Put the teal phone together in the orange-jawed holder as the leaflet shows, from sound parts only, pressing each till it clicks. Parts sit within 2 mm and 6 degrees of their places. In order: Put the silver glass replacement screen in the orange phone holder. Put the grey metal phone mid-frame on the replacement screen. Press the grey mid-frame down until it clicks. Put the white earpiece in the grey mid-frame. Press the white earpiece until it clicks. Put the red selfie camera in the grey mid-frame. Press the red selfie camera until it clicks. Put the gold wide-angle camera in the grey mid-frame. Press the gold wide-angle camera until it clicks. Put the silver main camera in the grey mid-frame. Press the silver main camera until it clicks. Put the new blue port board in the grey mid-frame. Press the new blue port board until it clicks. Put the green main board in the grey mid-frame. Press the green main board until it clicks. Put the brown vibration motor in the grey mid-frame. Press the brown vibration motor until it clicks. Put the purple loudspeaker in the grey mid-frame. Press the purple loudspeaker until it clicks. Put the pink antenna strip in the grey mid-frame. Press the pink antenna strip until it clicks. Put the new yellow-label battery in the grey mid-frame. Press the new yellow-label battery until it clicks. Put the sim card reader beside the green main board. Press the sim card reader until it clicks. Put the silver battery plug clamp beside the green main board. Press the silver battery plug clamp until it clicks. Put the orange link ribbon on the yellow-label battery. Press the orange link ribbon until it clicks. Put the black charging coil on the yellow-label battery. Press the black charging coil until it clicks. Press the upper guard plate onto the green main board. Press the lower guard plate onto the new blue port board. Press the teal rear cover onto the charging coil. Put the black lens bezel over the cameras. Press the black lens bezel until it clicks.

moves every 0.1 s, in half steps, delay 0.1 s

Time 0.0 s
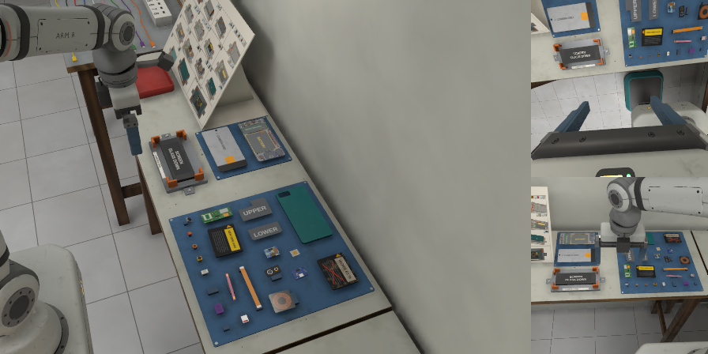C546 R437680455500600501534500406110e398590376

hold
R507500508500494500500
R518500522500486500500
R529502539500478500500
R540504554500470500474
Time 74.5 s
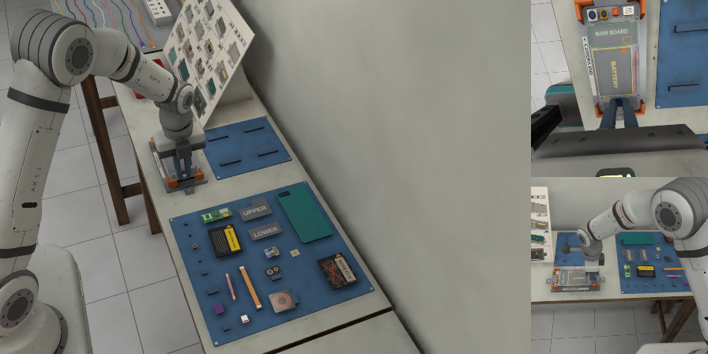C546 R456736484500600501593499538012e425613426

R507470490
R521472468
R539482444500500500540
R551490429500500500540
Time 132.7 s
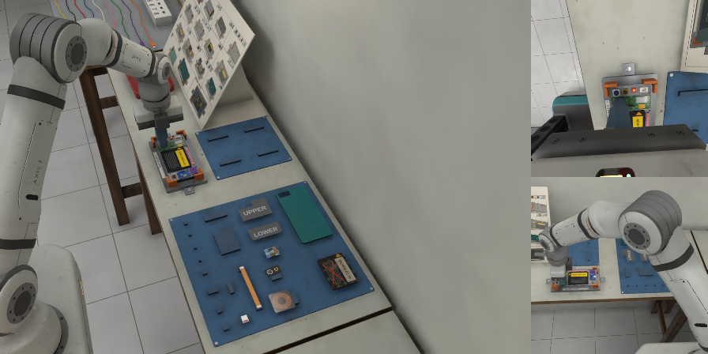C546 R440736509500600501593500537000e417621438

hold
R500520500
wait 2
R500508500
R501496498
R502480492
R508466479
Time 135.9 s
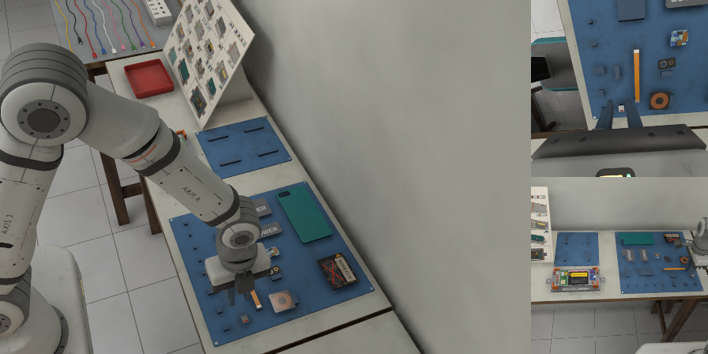C546 R492732393500600500593500537021e438600379

R505514494500500500500
hold
hold
hold
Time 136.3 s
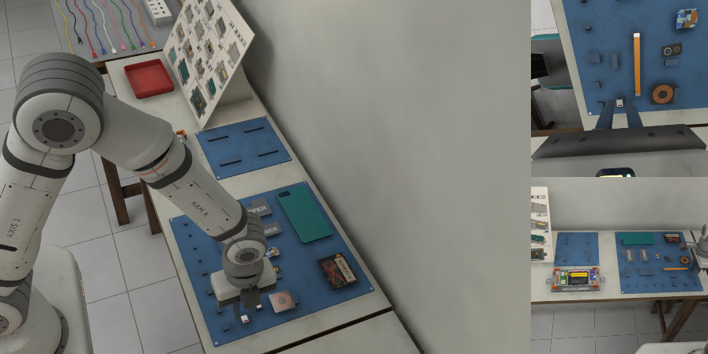C546 R495736388500600500593500537021e442602378

hold
hold
R499508502500502500500
R499516502
R500518500
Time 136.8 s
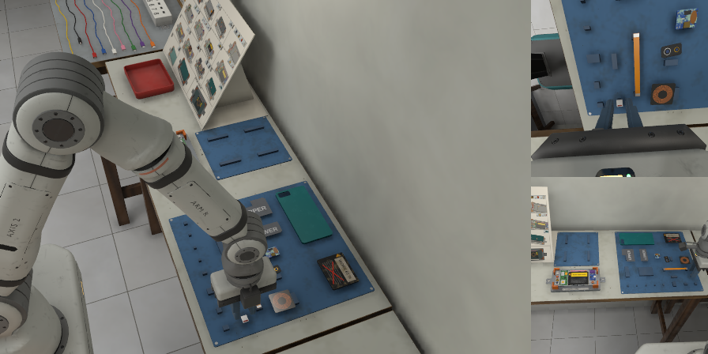C546 R495736388500600500593500537021e442602378

R500512500
R498508499
hold
R500502500
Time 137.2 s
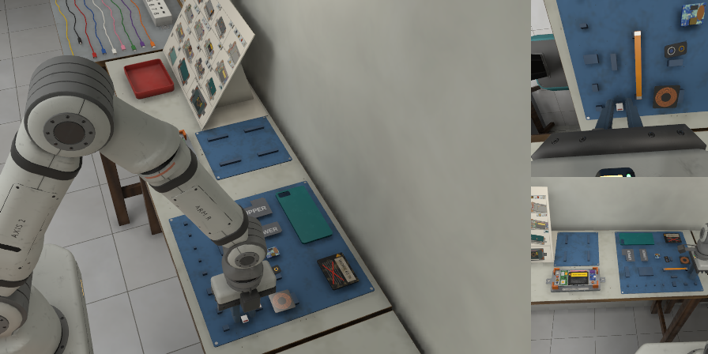C546 R495739388500600500593500537021e444604378

R500500500500500500488
hold
hold
hold
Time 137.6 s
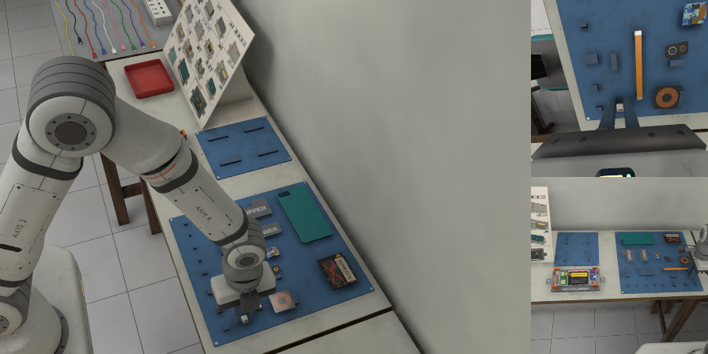C546 R495740388500600500593500537012e444604378

hold
R500500500500500500497
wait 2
R498480504
R496462513
R484456541
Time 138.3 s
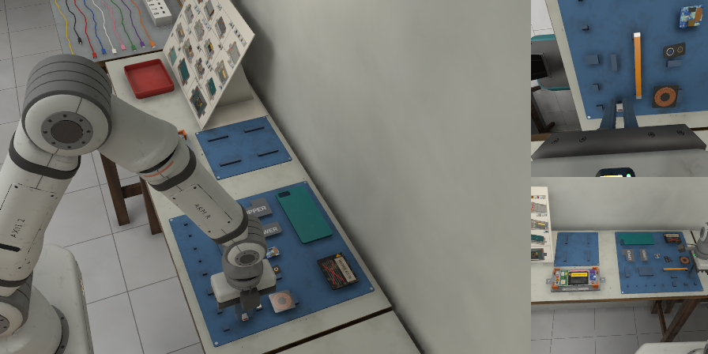C546 R495738388500600500593500537011e443603378

R475464572
R466478595
R462490602500500500500
R463498605
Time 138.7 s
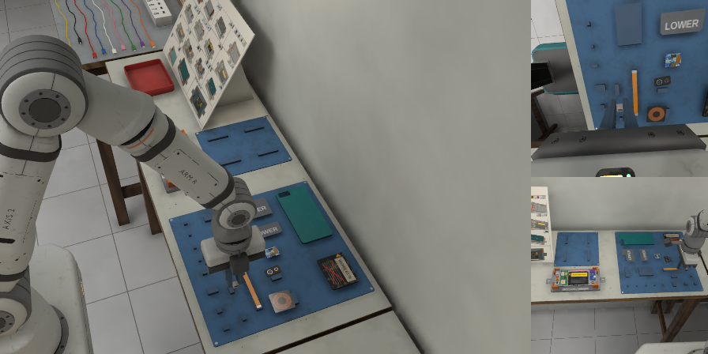C546 R489731405500600500593500537011e435600383

R462500606
R462500606
R460502605
R461502604
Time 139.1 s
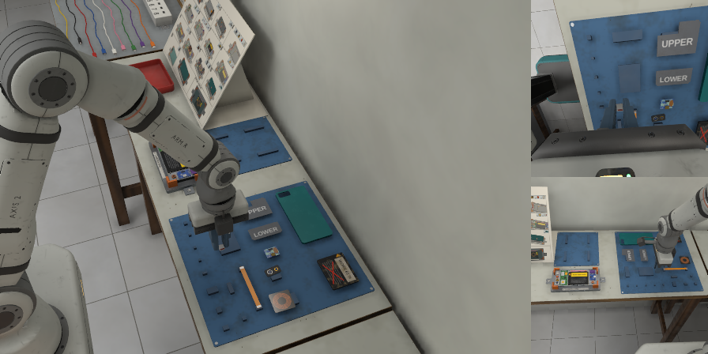C546 R481730427500600500593500537011e432600393

R463500605
R462500606
R462502606
R462502606500500500500
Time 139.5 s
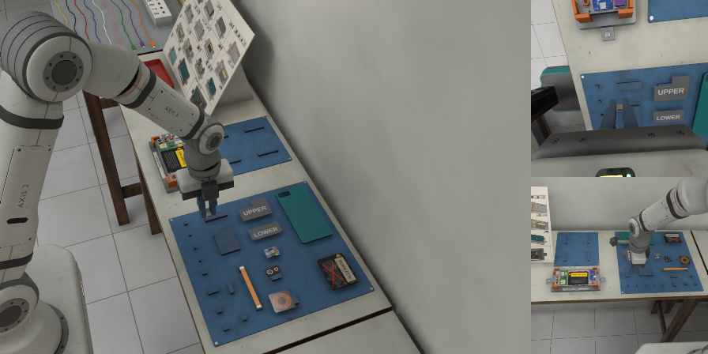C546 R472730450500600500593500537011e429603404

R463500605
R463500605
R463500605
R462500606
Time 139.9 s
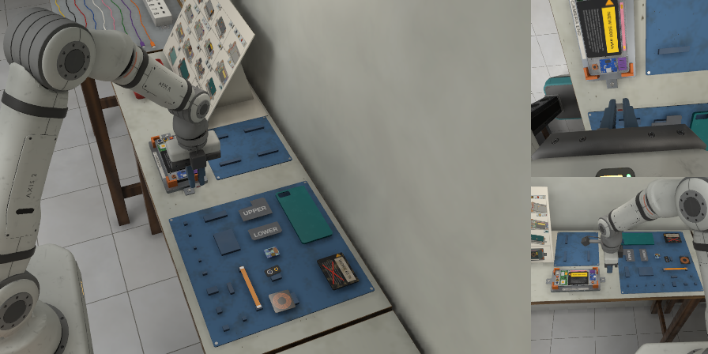C546 R464730472500600499593500537011e427607415

R460500605
R461500604
R464502603
R466504595
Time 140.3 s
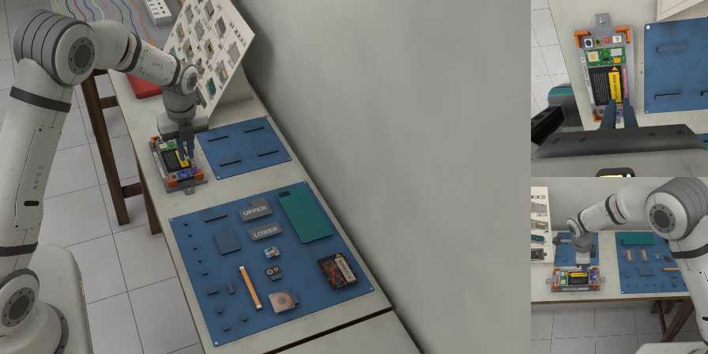C546 R456730495500600499593500537011e424614428

R469508583
R479514555
R491518527
R498510508
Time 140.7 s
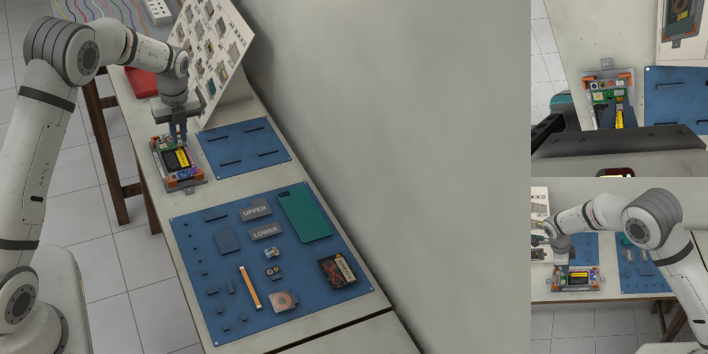C546 R451733510500600499593500537011e422623438

R499502502
hold
R500500500
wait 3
R500504500500498500500
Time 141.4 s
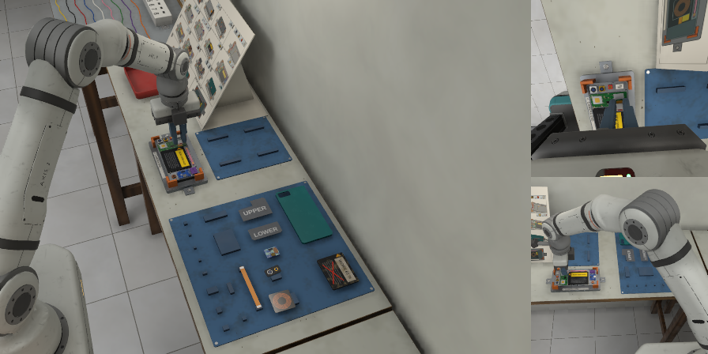C546 R451734511500600500593500537011e422624439

R500510500
R500510500
R500508500
hold
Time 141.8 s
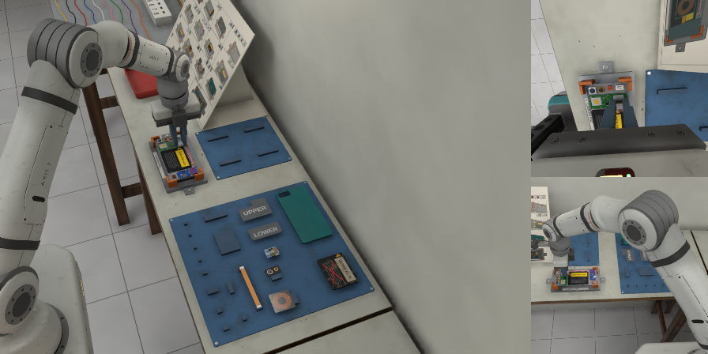C546 R451735511500600500593500538011e422625439

R500502500500500500505
hold
hold
hold
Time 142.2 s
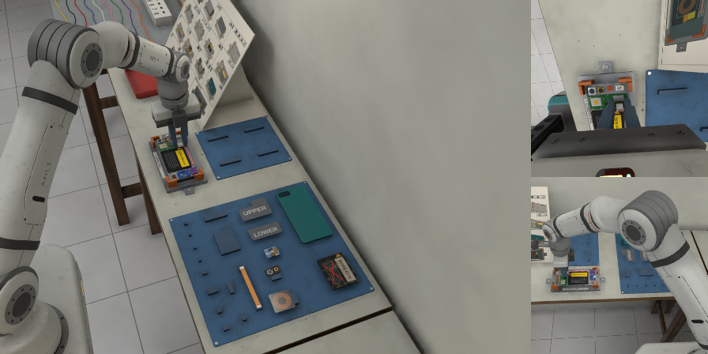C546 R451736511500600500593500538016e423625440

hold
R498492499
R498484499500500500484
R500486500
hold
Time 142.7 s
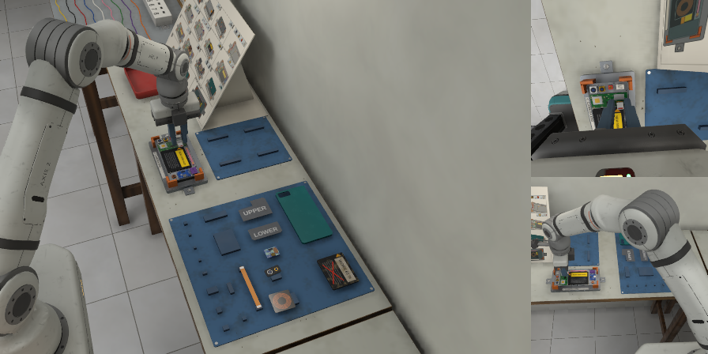C546 R450734511500600500593500538016e422624439

hold
hold
hold
hold
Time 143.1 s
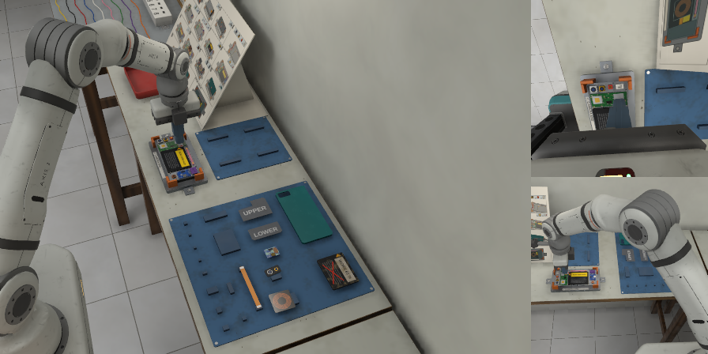C546 R451734511500600500593500538000e422624439

R502500496
R501500494
R501506494
R501514498
R500516500
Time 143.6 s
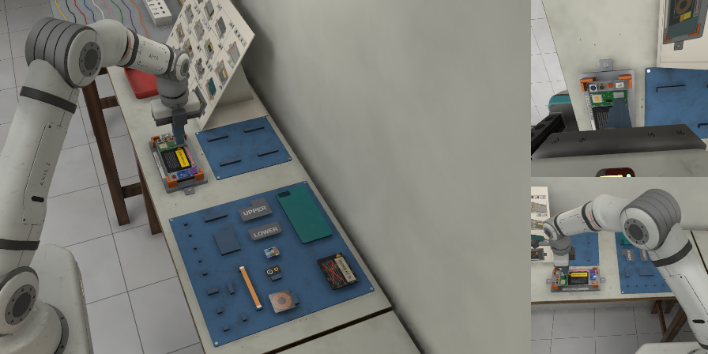C546 R451734510500600500593500538000e422624439

R500512500
R500516500
R500518500
R500520500
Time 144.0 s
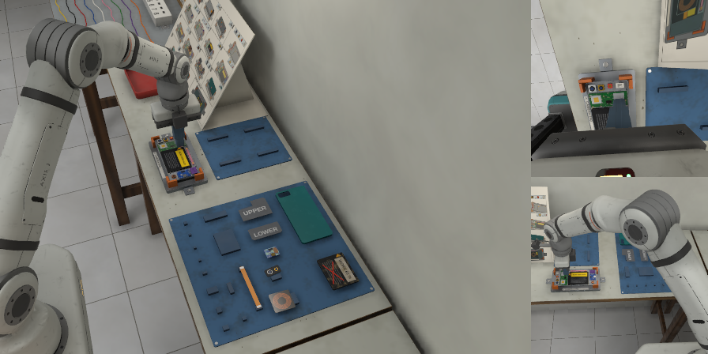C546 R451735510500600500593500538000e423624439

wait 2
R500508500
R500496500
R503480495
R508468484
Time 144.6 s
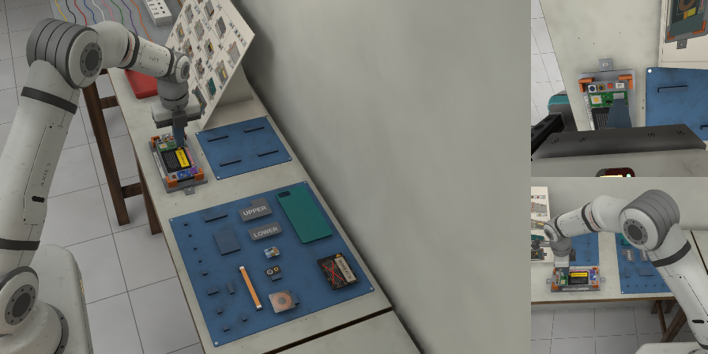C546 R451735510500600500593500538000e423624439

R521474454
R533488425500500500518
R542494407
R545498402
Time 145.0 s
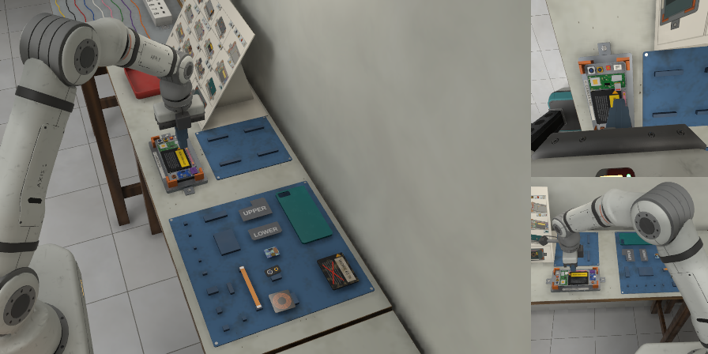C546 R455731501500600500593500537000e424618432

R543500401
R543500401
R543498401
R545500402
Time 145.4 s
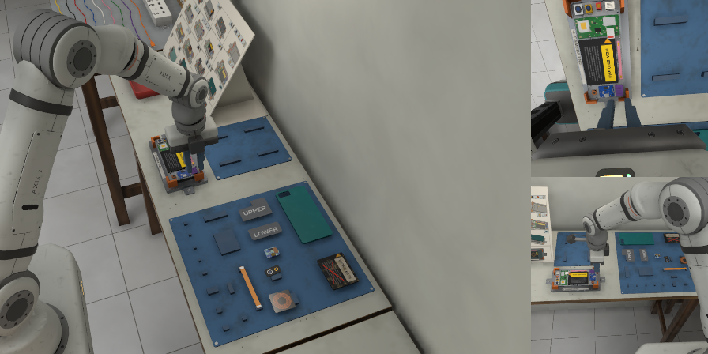C546 R464731480500600500593500538018e427611421

R545500402
R543500401
R543498401
R542500403
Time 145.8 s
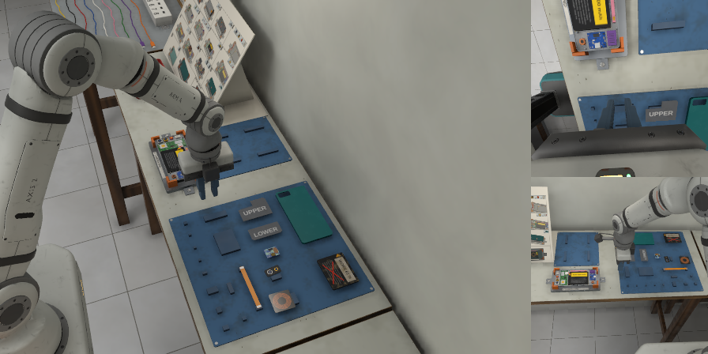C546 R474731458500600500593500538018e431606409

R544500403
R545500402
R545498402
R543500401
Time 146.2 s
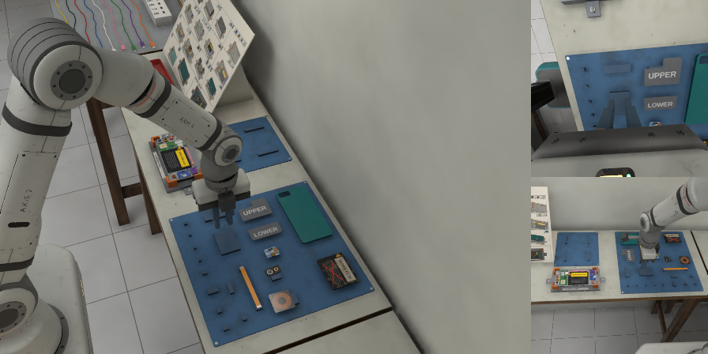C546 R483731437500600500593500538018e434603399

R542500403
R542502403500502500500
R539510412
R534518428
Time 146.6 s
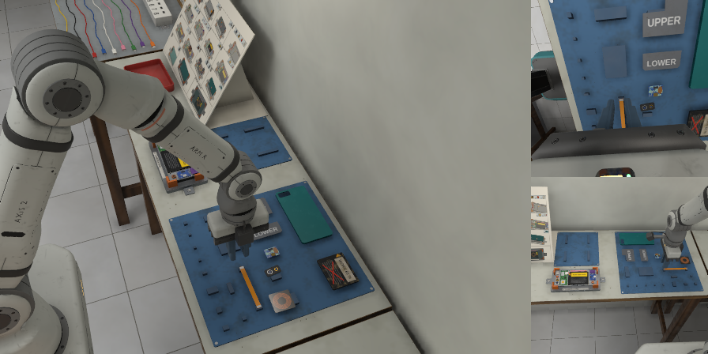C546 R491731419500600500593500537018e438602390

R522522455
R510522480
R501514494
hold
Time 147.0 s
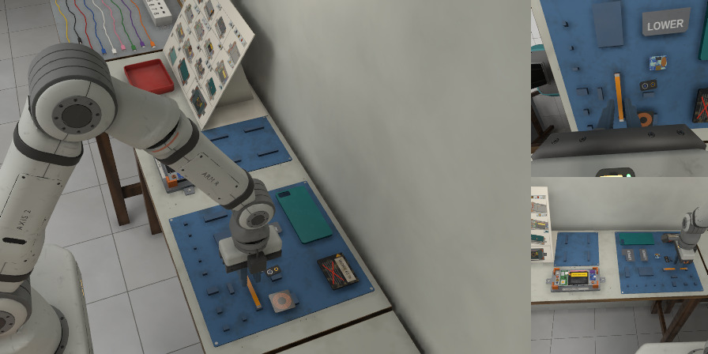C546 R498734405500600501593500537018e443604386

hold
hold
hold
R500508500
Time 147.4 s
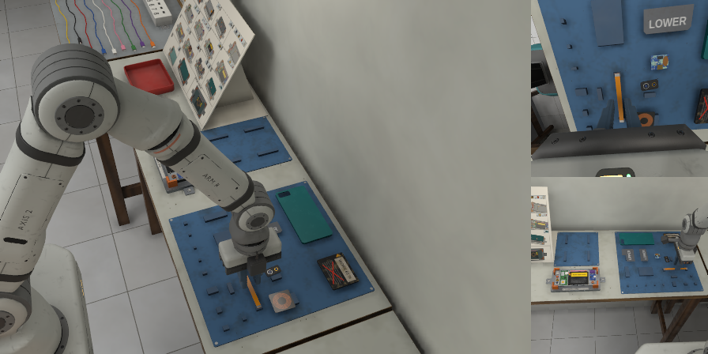C546 R498736405500600500593500537018e443604386

R500516500
R500518500
R500514500
R500508500
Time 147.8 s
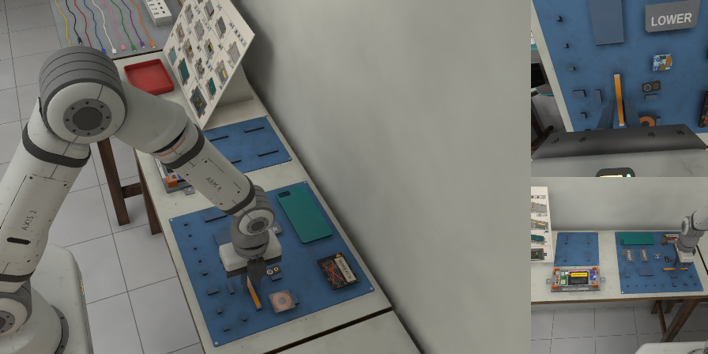C546 R498739405500600500593500537018e445605387

hold
hold
R500500500500498500489
hold
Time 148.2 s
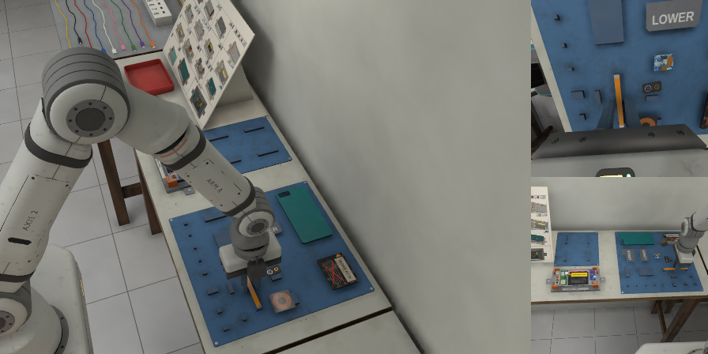C546 R498739405500600500593500537018e446606387

R500500500500500500500
hold
hold
hold
R498482504
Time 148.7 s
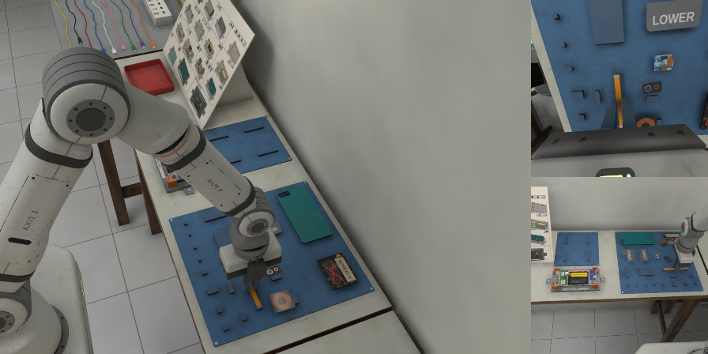C546 R498740405500600500593500537008e446606387

R495464511
R481456538
R464462567
R456476588
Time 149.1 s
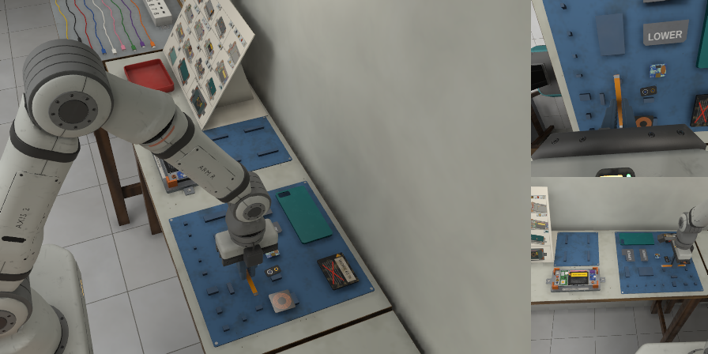C546 R495733411500600500593500537008e441603387

R451490594
R452498597
R451500598
R451500598
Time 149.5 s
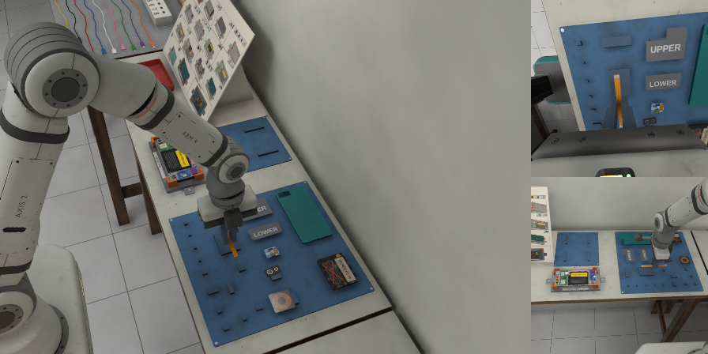C546 R485730431500600500593500537008e434602395

R449500597
R449502597
R451502598
R452500597
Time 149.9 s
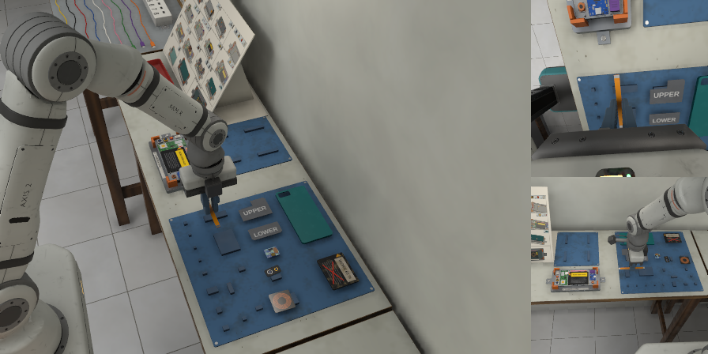C546 R474731452500600500593500537008e430604405

R450500596500500500500
R452500597
R451500598
R451500598
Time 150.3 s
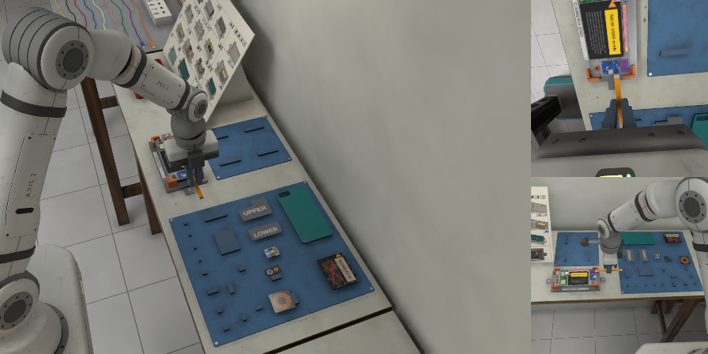C546 R464730470500600499593500537008e426607416

R450500596
R456504588
R462508575
R475514550
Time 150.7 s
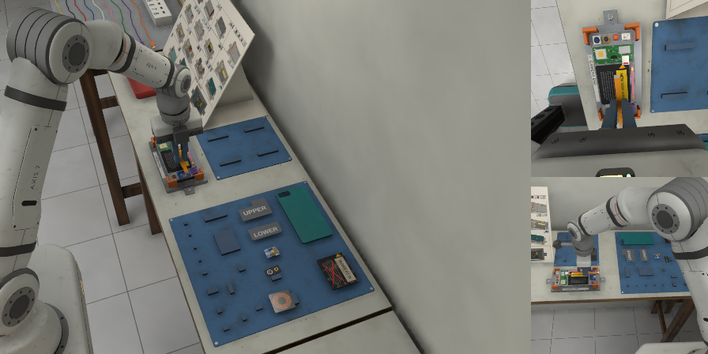C546 R454731490500600500593500537008e423613426

R487516525
R496510507
hold
hold
